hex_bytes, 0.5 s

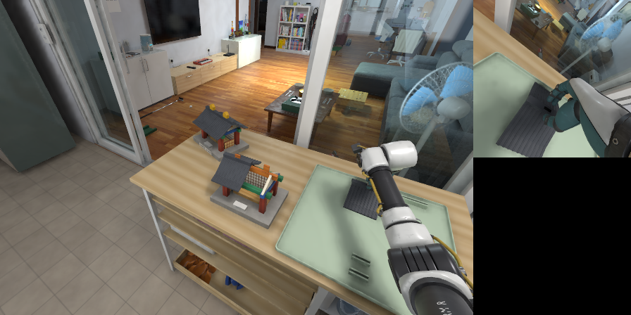R 487 546 579, 0 100 0, 54 0 84, 27, tips 15 26 124, 23 68 125, 7 67 126, -10 40 66, -21 39 60. Base. Camera 630, 0 60 80, 100 -1 0

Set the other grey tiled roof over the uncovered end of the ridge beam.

805807894800800800DAF80C85A7FD8007947FF8007927FE80180C8057FD7F37FF800800800
